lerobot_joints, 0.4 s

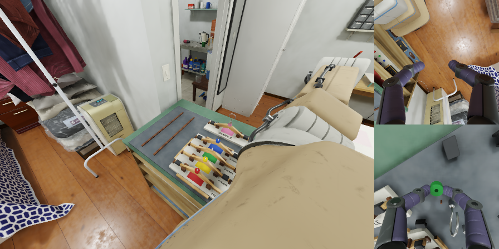R joints 21 102 -120 75 15 26 -65, -8 -713 54, 10 0 -100, -91 41 -9, 16, tips 0 -17 145, 0 16 146. L joints 110 34 -109 108 -78 14 50, 375 249 228, -1 0 -100, 39 92 0, 41, tips 0 29 146, 0 -29 146. Torso joints 634. Base. Head -48 43. Camera 70 -64 649, 49 -55 -68, -75 -67 0
{"right_j1.pos": 21.5, "right_j2.pos": 101.9, "right_j3.pos": -119.6, "right_j4.pos": 75.1, "right_j5.pos": 14.8, "right_j6.pos": 25.7, "right_j7.pos": -65.0, "right_grip.pos": 13, "right_thumb_x.pos": 0.0, "right_thumb_y.pos": -16.9, "right_thumb_z.pos": 145.4, "right_index_x.pos": 0.0, "right_index_y.pos": 15.9, "right_index_z.pos": 146.2, "left_j1.pos": 110.3, "left_j2.pos": 33.6, "left_j3.pos": -109.2, "left_j4.pos": 108.2, "left_j5.pos": -77.6, "left_j6.pos": 13.6, "left_j7.pos": 49.9, "left_grip.pos": 33, "left_thumb_x.pos": 0.0, "left_thumb_y.pos": 29.0, "left_thumb_z.pos": 145.8, "left_index_x.pos": 0.0, "left_index_y.pos": -28.8, "left_index_z.pos": 146.2, "t1.pos": 634.3, "forward.pos": 0.0, "left.pos": 0.0, "turn_left.pos": 0.0, "pan.pos": -48.2, "tilt.pos": 42.9}

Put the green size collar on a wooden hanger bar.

{"right_j1.pos": 44.1, "right_j2.pos": 106.2, "right_j3.pos": -136.2, "right_j4.pos": 68.0, "right_j5.pos": 38.0, "right_j6.pos": 38.2, "right_j7.pos": -54.7, "right_grip.pos": 1, "right_thumb_x.pos": 0.0, "right_thumb_y.pos": -1.9, "right_thumb_z.pos": 139.2, "right_index_x.pos": 0.0, "right_index_y.pos": -6.4, "right_index_z.pos": 136.0, "left_j1.pos": 110.3, "left_j2.pos": 33.6, "left_j3.pos": -109.2, "left_j4.pos": 108.0, "left_j5.pos": -77.7, "left_j6.pos": 13.6, "left_j7.pos": 49.8, "left_grip.pos": 33, "left_thumb_x.pos": 0.0, "left_thumb_y.pos": 29.1, "left_thumb_z.pos": 145.7, "left_index_x.pos": 0.0, "left_index_y.pos": -29.4, "left_index_z.pos": 146.2, "t1.pos": 634.0, "forward.pos": 0.0, "left.pos": 0.0, "turn_left.pos": 0.0, "pan.pos": -48.2, "tilt.pos": 42.9}
